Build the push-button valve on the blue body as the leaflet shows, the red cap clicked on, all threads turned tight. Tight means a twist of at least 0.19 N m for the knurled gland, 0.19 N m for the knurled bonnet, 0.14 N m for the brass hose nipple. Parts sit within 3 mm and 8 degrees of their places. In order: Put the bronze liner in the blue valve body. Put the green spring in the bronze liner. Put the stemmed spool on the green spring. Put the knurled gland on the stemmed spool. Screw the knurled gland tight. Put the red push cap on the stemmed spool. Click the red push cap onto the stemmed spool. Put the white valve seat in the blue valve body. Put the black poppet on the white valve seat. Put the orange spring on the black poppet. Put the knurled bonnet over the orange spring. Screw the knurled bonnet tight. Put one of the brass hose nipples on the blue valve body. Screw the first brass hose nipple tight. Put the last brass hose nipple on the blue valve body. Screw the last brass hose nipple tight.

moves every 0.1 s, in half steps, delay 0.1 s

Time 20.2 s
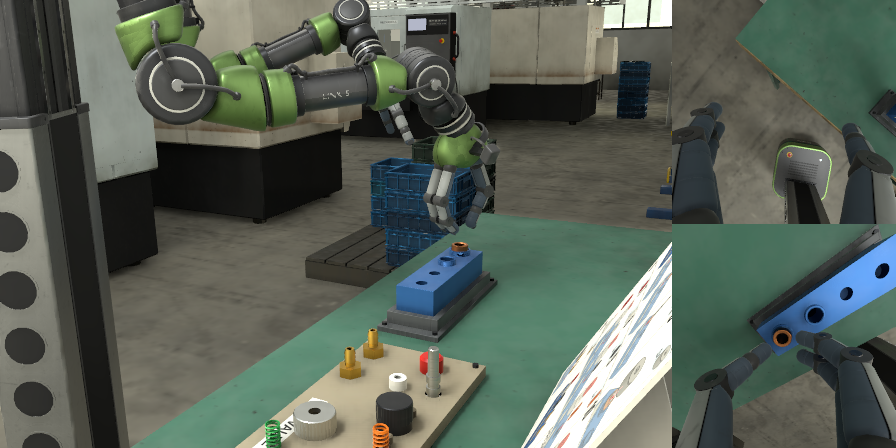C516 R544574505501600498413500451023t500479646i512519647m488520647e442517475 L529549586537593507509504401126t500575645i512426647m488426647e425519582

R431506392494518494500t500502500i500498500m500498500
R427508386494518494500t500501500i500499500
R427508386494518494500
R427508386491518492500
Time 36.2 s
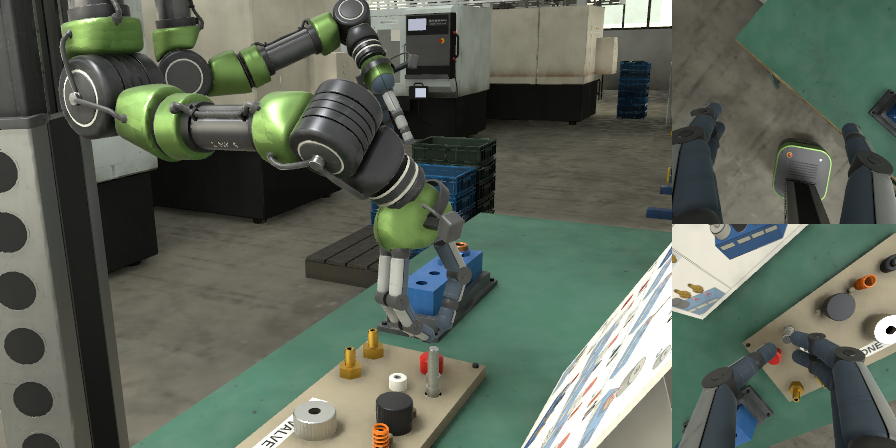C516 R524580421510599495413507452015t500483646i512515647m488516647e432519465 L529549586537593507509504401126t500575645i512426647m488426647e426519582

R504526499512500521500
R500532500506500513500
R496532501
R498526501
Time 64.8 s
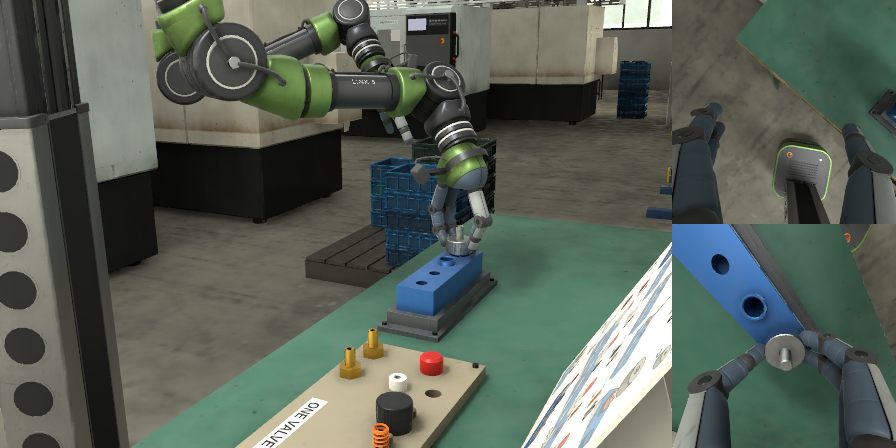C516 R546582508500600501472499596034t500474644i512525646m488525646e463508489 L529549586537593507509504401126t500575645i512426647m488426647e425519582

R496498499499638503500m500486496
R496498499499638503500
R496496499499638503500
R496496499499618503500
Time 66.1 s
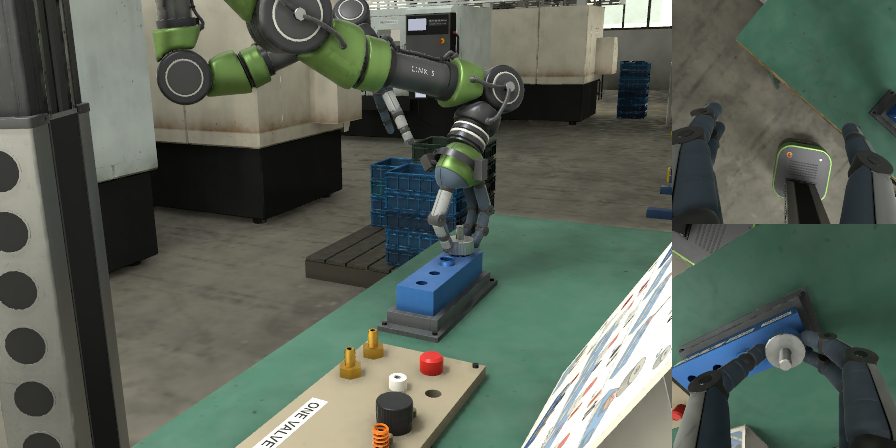C516 R545582508500600500575500566035t500473645i512526646m488526646e481496492 L529549586537593507509504401126t500575645i512426647m488426647e425519582

R497498499502398499500t500498500i500502500m500503500
R499498498500374500500t500497500i500503500m500503500
R499498498499366498500
R499498498499364498500m500502500
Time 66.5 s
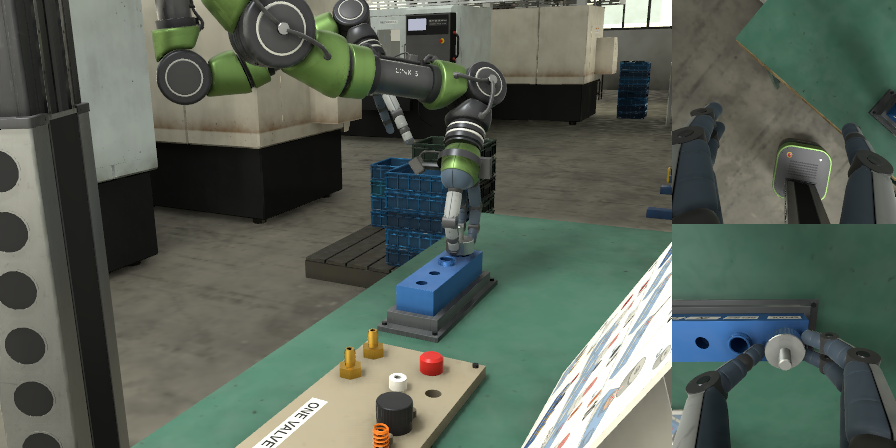C516 R546582508500600501524499597041t500470645i512528647m488529647e471503492 L529549586537593507509504401126t500575645i512426647m488426647e425519582

R497500497499362498500
R497498499499362498500i500502500
R497498499499362498500t500499500m500501500
R497498499499364498500
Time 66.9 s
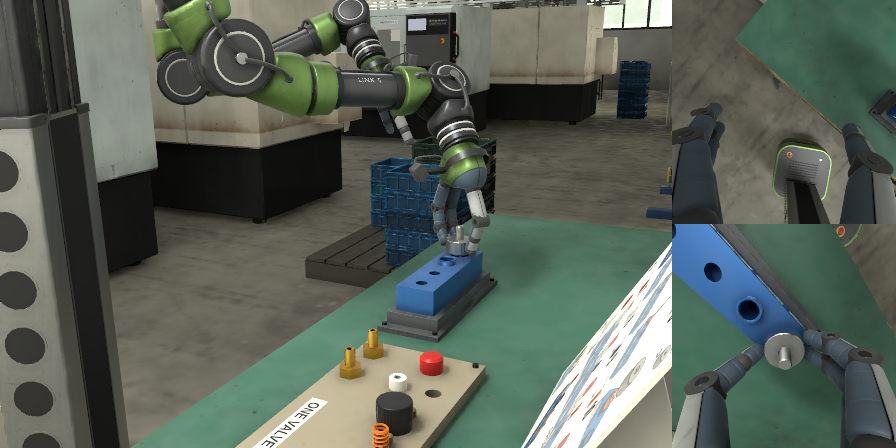C516 R546582508499600501444499583043t500469645i512530647m488530647e457512486 L529549586537593507509504401126t500575645i512426647m488426647e425519582

R499500498501364497500
R499500498501370497500
R500498500501376497500
R500498500501408496500
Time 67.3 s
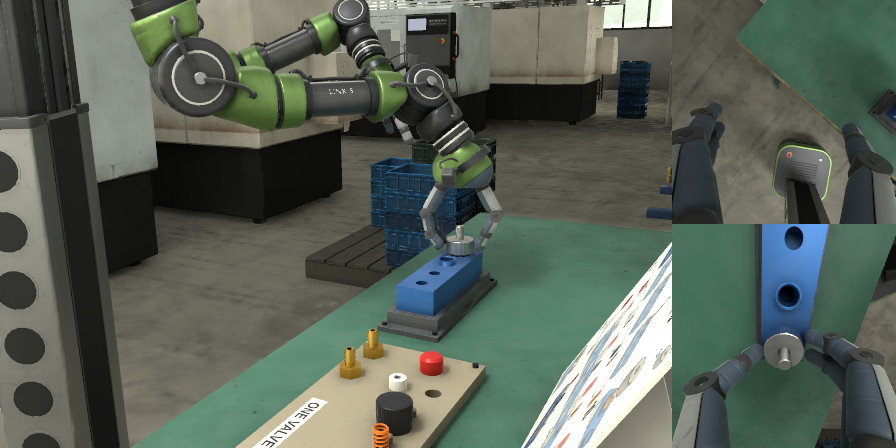C516 R546582508499600500403499525045t500469645i512531647m488531647e449515481 L529549586537593507509504401126t500575645i512426647m488426647e425519582

hold
R499498498501482497500
hold
hold
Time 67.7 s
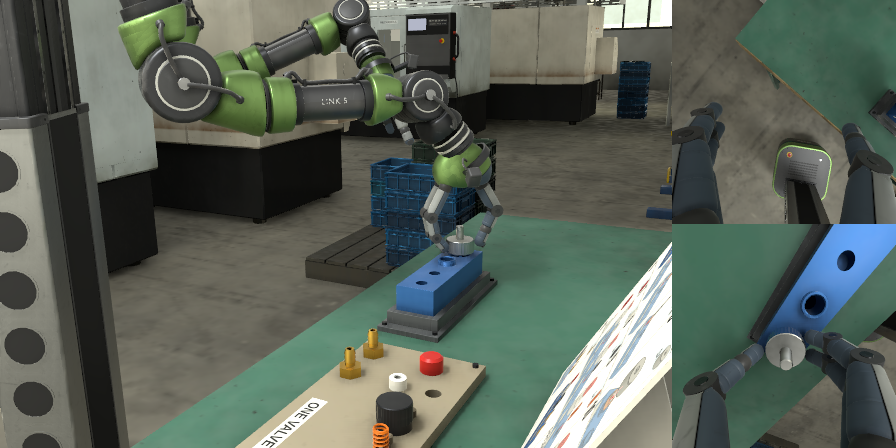C516 R546582508501600500401501485045t500469645i512531647m488531647e446516478 L529549586537593507509504401126t500575645i512426647m488426647e425519582

Rt500501501i500498500m500498500
R497500499501504502500t500504501i500495500m500495500
R497500499501512502500
R497500499500526500500t500504499i500497499m500497499
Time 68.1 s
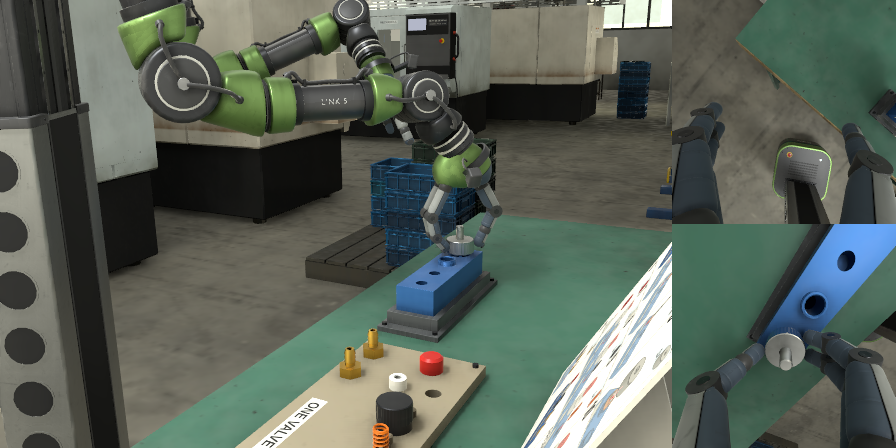C516 R546582508500600501401500487039t500471646i512528647m488527647e447516478 L529549586537593507509504401126t500575645i512426647m488426647e425519582

R497500499498558501500t500512496i500491498m500491498
R497500499498588501500t500519493i500486496m500485496
R497498499498614501500
R497498499500628500500t500518494i500487496
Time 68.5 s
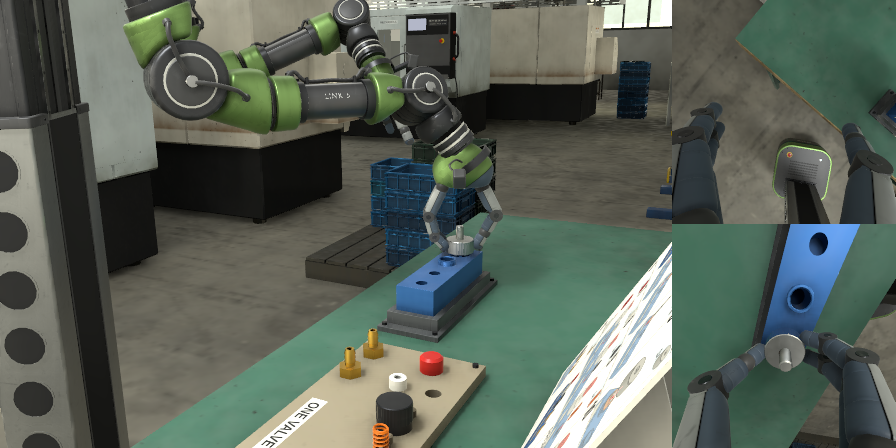C516 R546582508499600501403499523035t500473645i512525646m488525646e448515480 L529549586537593507509504401126t500575645i512426647m488426647e425519582

R497498499499636498500t500517495i500488497
R497498497497638499500t500516495m500488497
R496498499498638501500
R497496499499638503500t500515495i500489497m500489497
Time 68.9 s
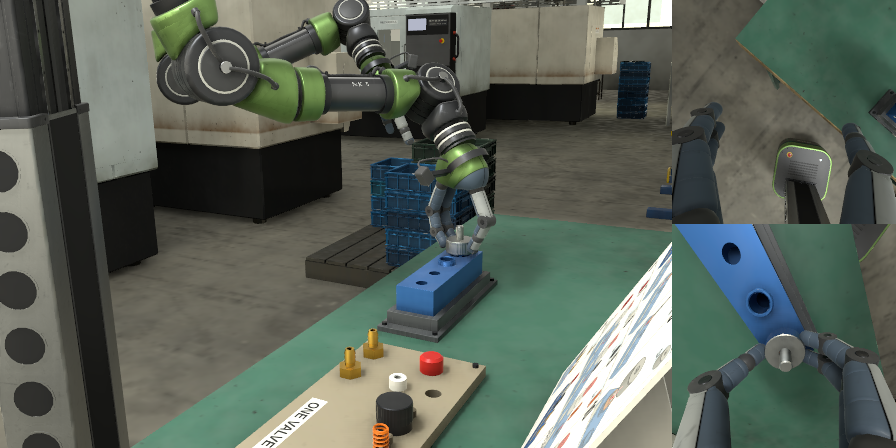C516 R546582508500600501458499591035t500474645i512525646m488525646e461510488 L529549586537593507509504401126t500575645i512426647m488426647e425519582

R496498499499638503500t500515496
R496496499499638503500
R496496499499638503500
R496496499499636503500t500514496
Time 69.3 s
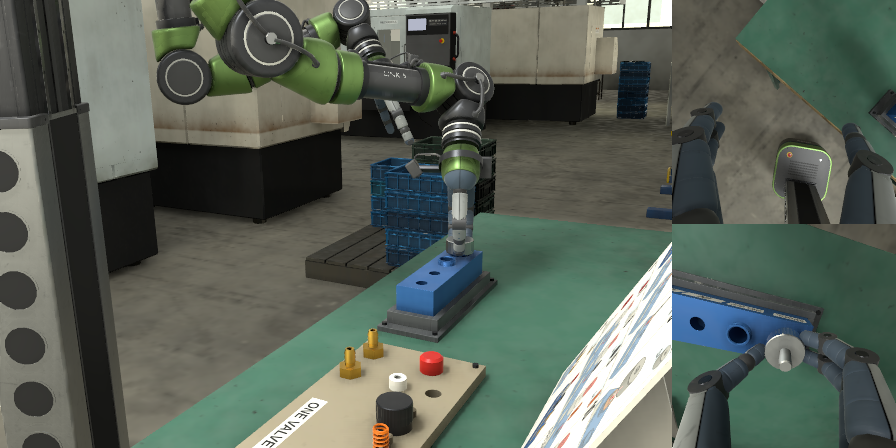C516 R545582508501600501540499592035t500473645i512525646m488525646e475501492 L529549586537593507509504401126t500575645i512426647m488426647e425519582

R495496498499604503500
R495496498499558503500
R495496498500522500500
hold
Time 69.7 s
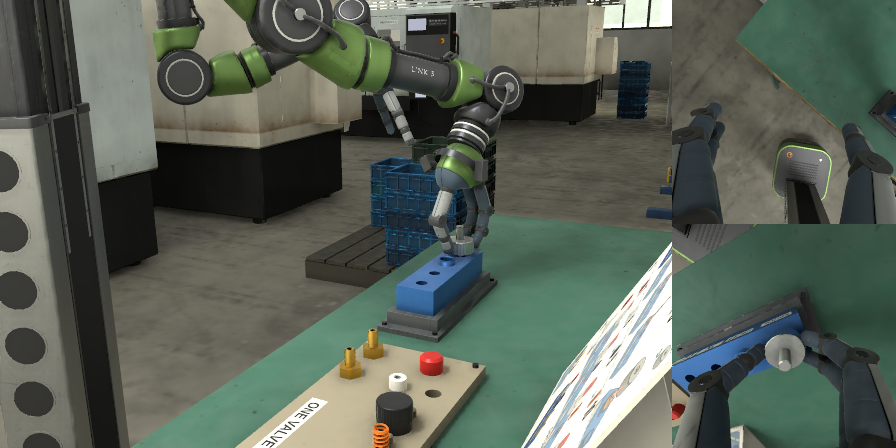C516 R545582508500600500577500564035t500474645i512525646m488526646e482496492 L529549586537593507509504401126t500575645i512426647m488426647e425519582

hold
R497496499500488500500t500512497i500491498m500490498
R497498499500470500500t500505499i500496499m500495499
R497498499500432500500t500499500i500499500m500501500
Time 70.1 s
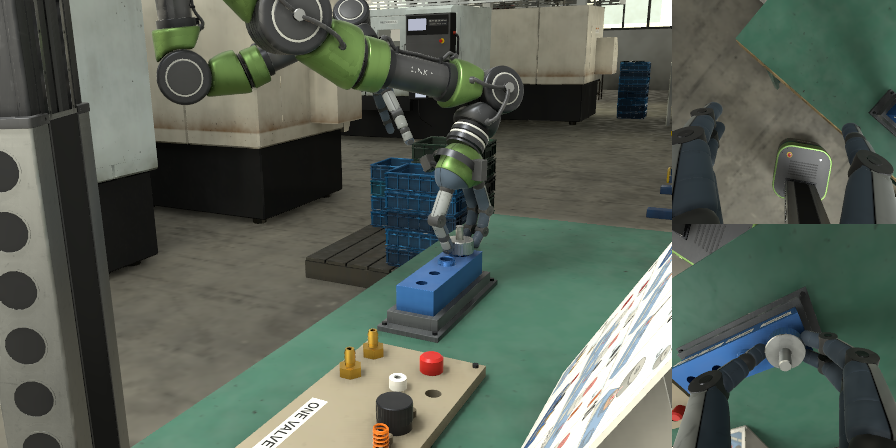C516 R545582508500600500573500568035t500473645i512526646m488526646e481496492 L529549586537593507509504401126t500575645i512426647m488426647e425519582

R499498498500398500500t500498500i500501500m500502500
R499498498500374500500t500497500i500503500m500503500
R499498498499364498500m500503500
R499498496499362498500i500502500m500502500
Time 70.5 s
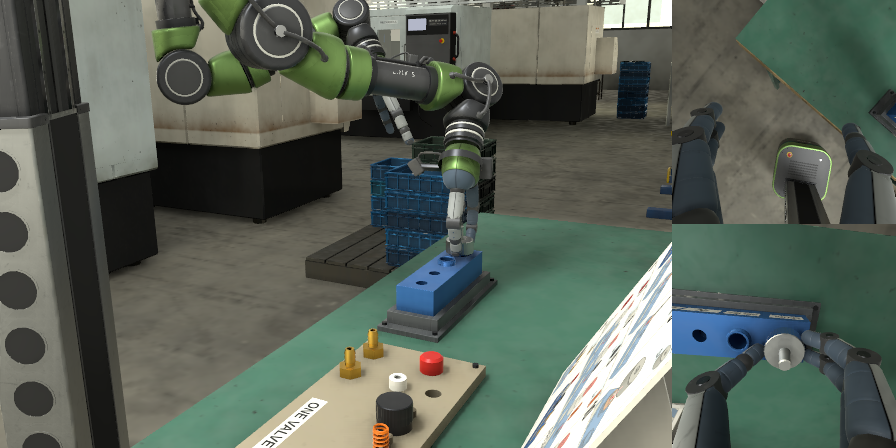C516 R546582508500600501524499597041t500470645i512528646m488528646e475501492 L529549586537593507509504401126t500575645i512426647m488426647e425519582

R497498497499362498500
R499498498499362498500t500499500i500501500m500501500
R497500499499364498500i500502500
R497500499501364497500t500499500m500501500
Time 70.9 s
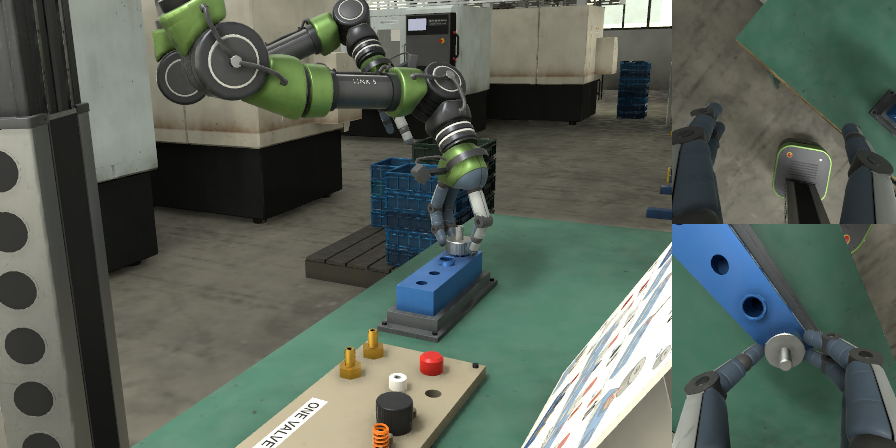C516 R546582508499600501436499577043t500469645i512530646m488530646e457512486 L529549586537593507509504401126t500575645i512426647m488426647e425519582

R497500499501364497500t500499500
R500498500501368497500
R500498500501376497500
R502496499501408497500
